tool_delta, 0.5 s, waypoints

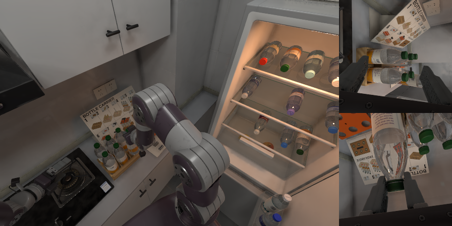R -212 641 479, -52 58 62, -77 0 -64, 31. L -487 681 302, 18 43 88, 50 -82 29, 94. Base. Head -36 46. Camera 1760, 0 72 69, 100 0 0

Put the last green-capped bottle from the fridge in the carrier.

R484507538500500500469 L500500500500499500500 B500500500 E501500
